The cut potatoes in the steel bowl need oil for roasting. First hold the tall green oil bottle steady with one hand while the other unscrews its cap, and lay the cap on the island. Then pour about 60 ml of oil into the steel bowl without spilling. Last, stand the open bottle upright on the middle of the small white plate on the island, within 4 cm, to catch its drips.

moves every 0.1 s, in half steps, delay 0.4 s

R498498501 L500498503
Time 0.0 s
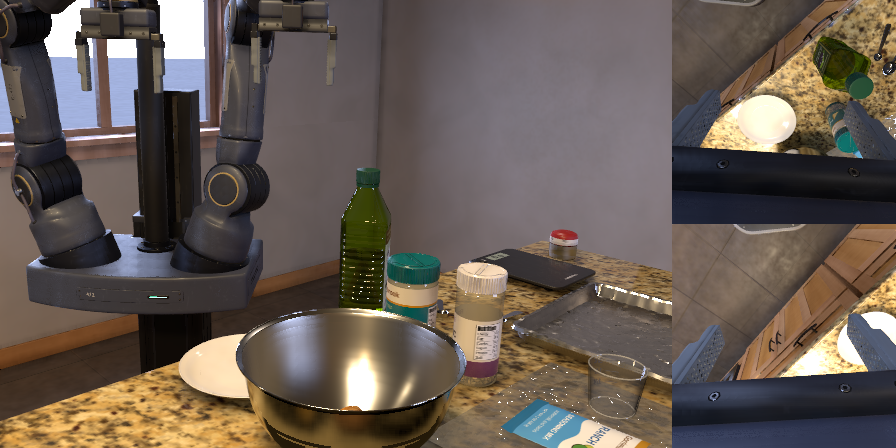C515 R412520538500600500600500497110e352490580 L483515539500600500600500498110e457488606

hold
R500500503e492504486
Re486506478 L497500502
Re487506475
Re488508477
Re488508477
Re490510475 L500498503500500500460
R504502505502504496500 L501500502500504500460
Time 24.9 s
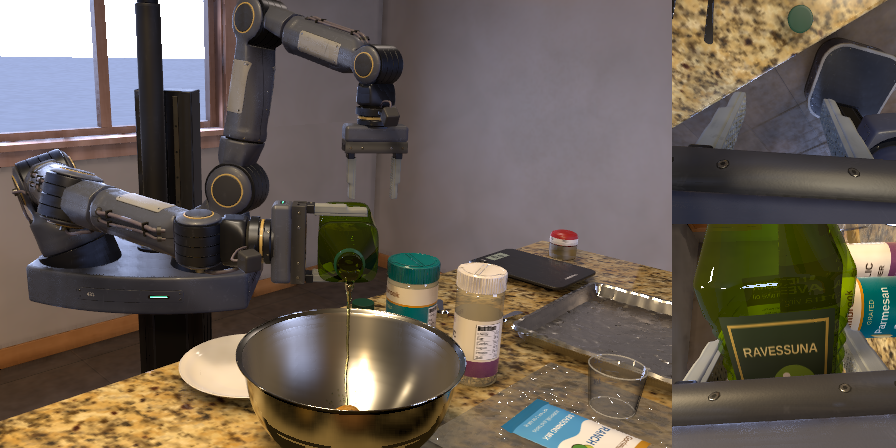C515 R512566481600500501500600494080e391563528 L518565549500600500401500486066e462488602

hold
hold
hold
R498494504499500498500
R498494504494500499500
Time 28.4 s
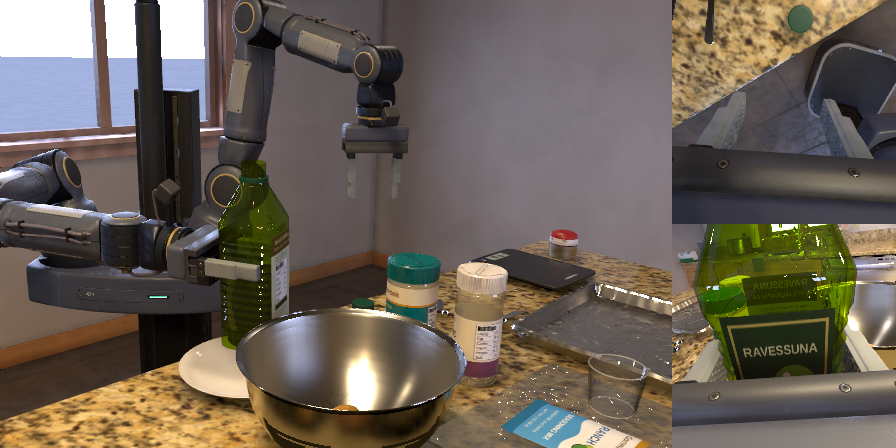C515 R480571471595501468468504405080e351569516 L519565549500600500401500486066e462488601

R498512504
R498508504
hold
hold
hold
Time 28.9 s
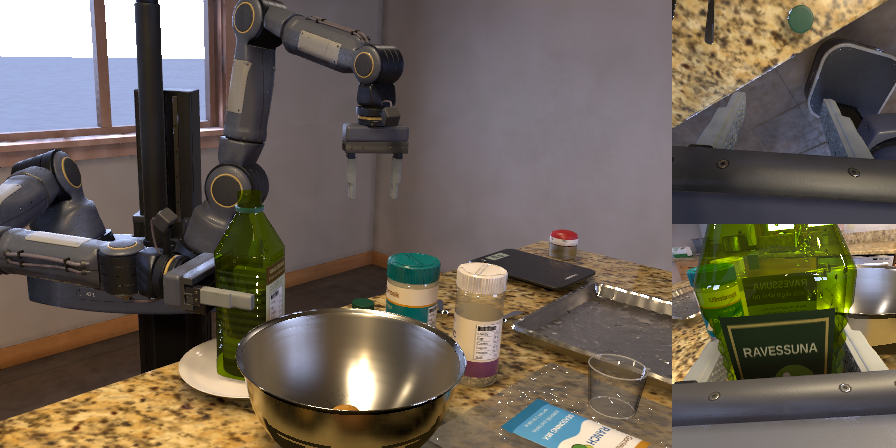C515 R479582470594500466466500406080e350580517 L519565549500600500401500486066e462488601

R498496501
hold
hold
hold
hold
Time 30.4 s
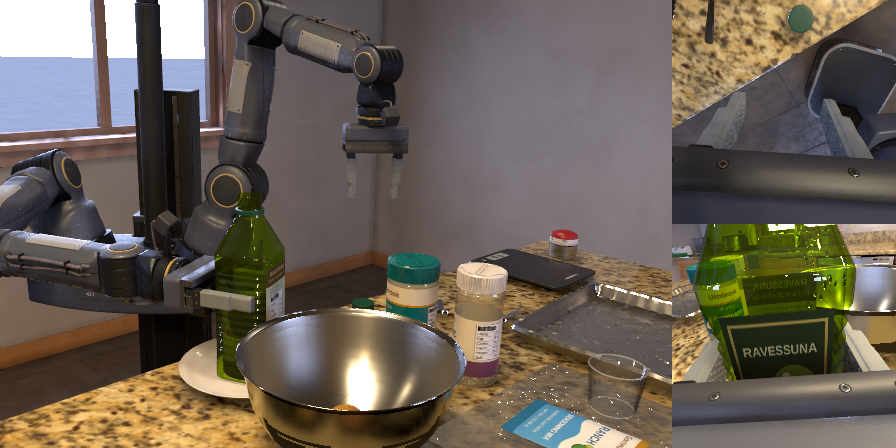C515 R479582470594500466466500406090e350582517 L519565549500600500401500486066e463488601

R486500508
R472500513
R451498518
R436494524
R426488527
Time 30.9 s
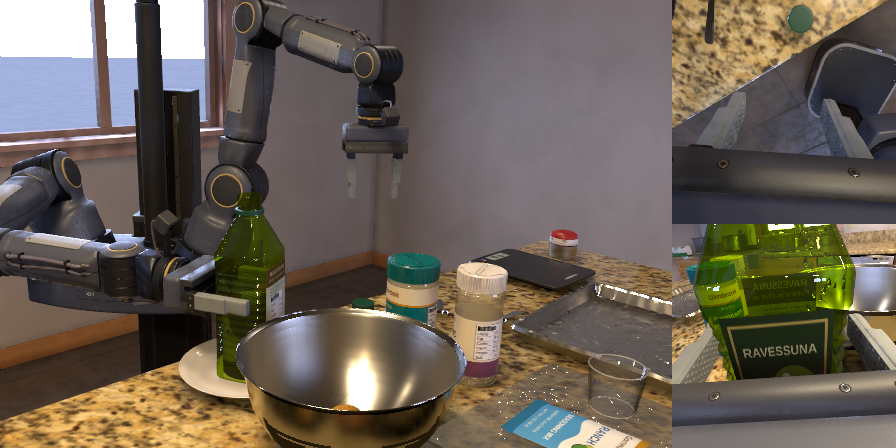C515 R478582471594500466466500406110e350581517 L519565549500600500401500486066e463488601

R421480530
R421472530
R429466529
R446468521
R466474515
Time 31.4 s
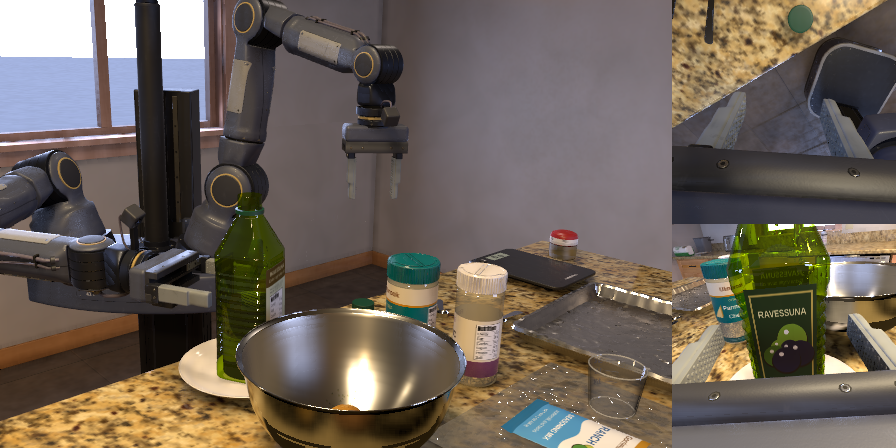C515 R464581476594500466466500406110e336581518 L519565549500600500401500486066e463488601

R485486506
hold
R498498501
hold
R501500502
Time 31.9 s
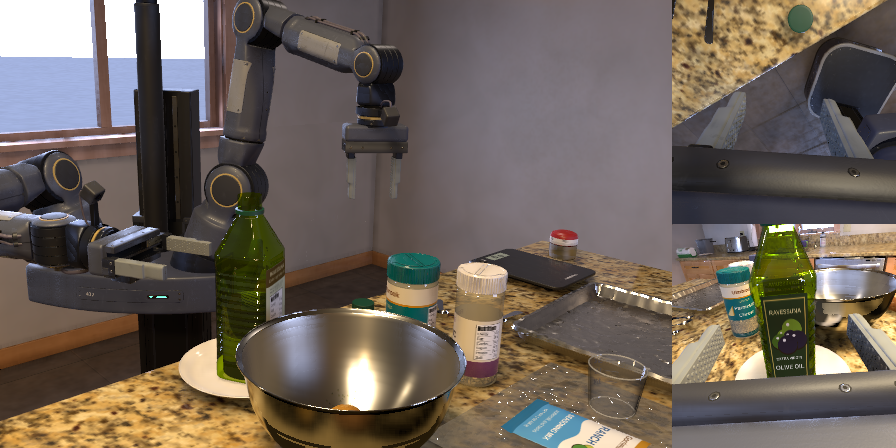C515 R450574481594500466466500406110e319574522 L519565549500600500401500486066e463488601

R510506497
R525514494
R545524487
R558530481
R559526479
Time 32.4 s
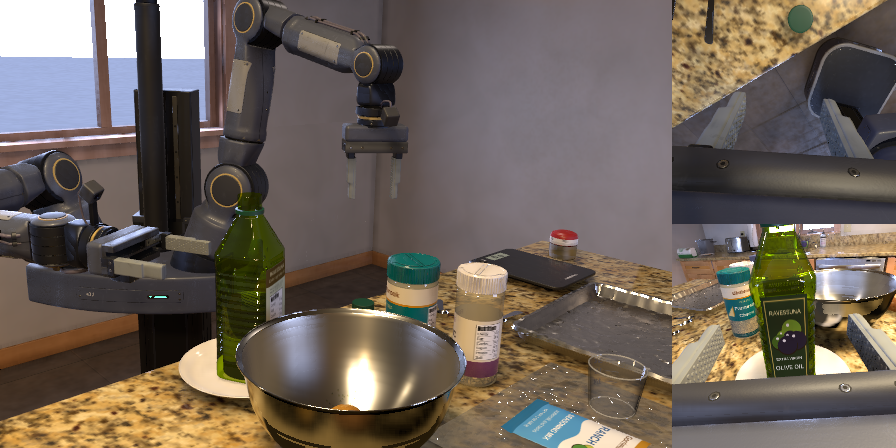C515 R450574481594500466466500406110e319573522 L518565549500600500401500486066e463488601

R556516482
R553508484
R551502485
R550500484
R545500484
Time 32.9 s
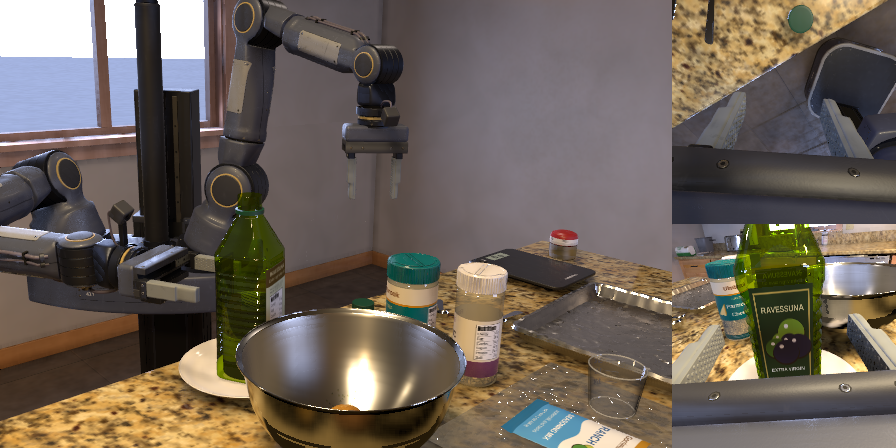C515 R463581476594500467467500406110e331580519 L519565549500600500401500486066e463488601

R535500487
R523500494
hold
hold
hold
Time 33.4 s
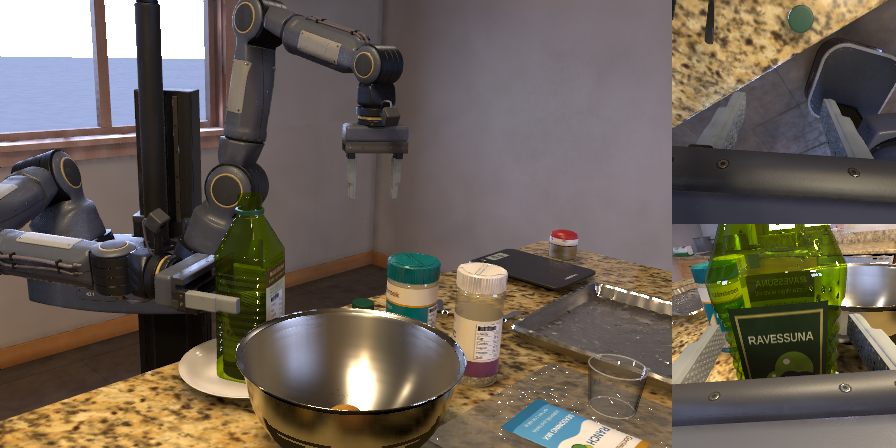C515 R475582472594500467467500406110e346581517 L519565549500600500401500486066e463488601

R498498501500500500460
R500498503500500500460
R500498503500500500460
R498498504500500500460
R497498502500500500460
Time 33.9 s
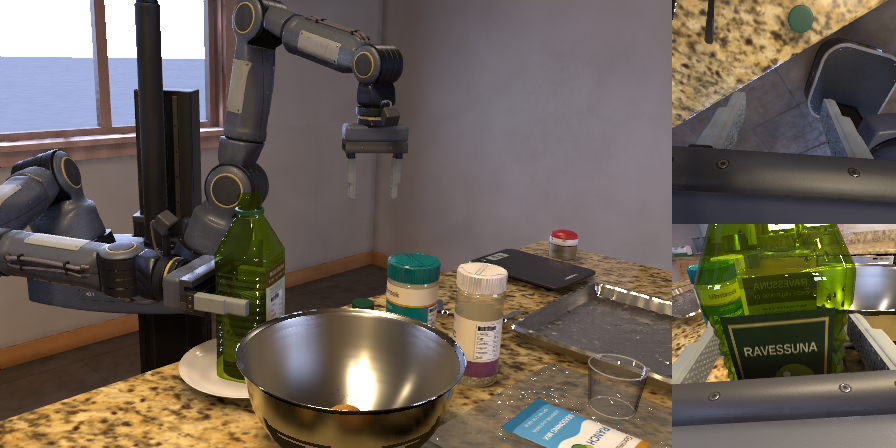C515 R479582471594500466466500406110e350581517 L519565549500600500401500486066e463488601

R497498502499500498460
R497498502499500498490
R498498501500500500490
R498498501500500500490
hold
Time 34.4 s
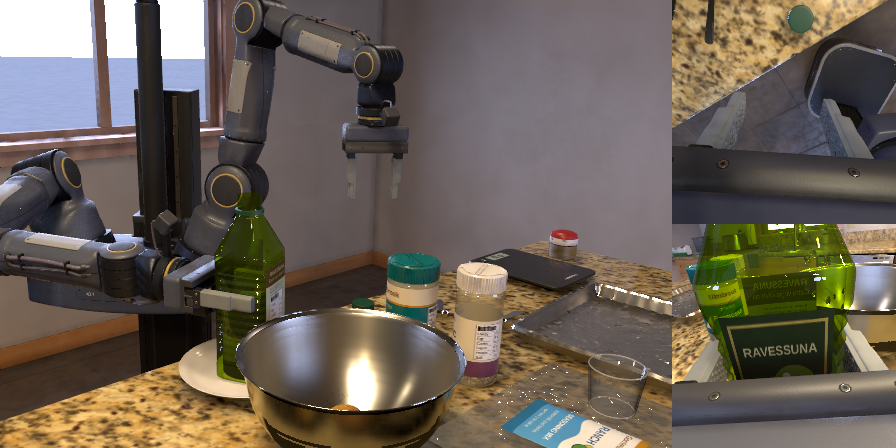C515 R479582471594501466466501406080e350581517 L519565549500600500401500486066e463488601

hold
hold
hold
hold
hold
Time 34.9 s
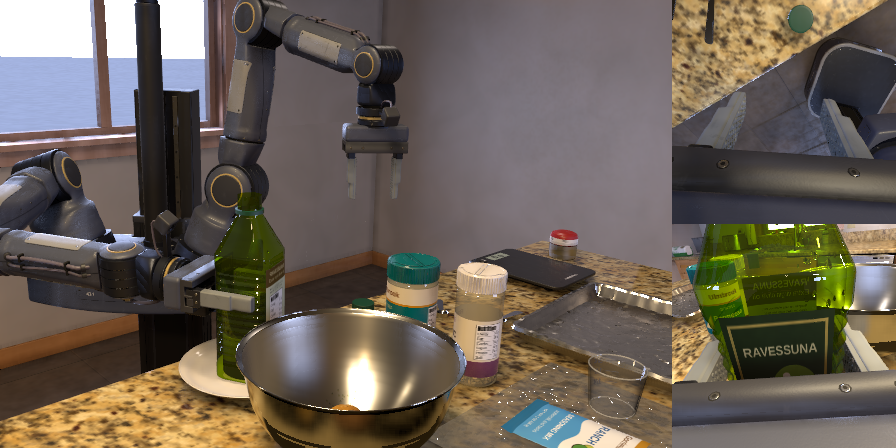C515 R479582471594501466466501406080e350581517 L519565549500600500401500486066e463488601

hold
R498498501
hold
hold
R498492501
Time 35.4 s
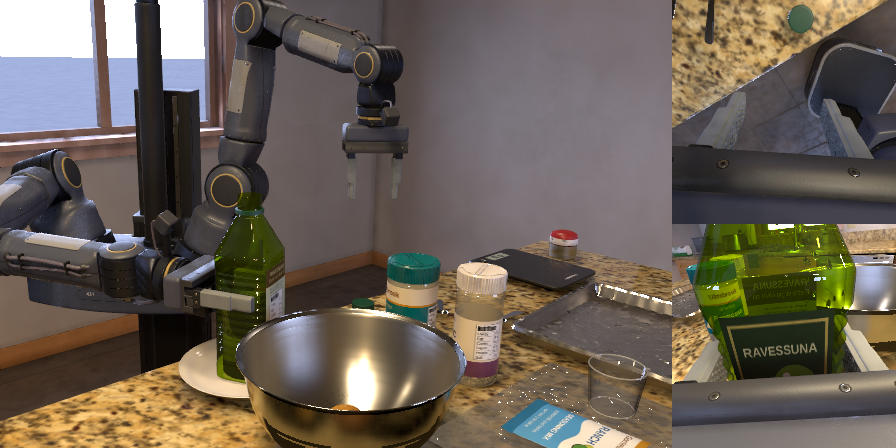C515 R479582471594501466466501406080e350581517 L519565549500600500401500486066e463488601

R498482501
R498466501
R498452504
R502444506502498499500
R509442506506496498500
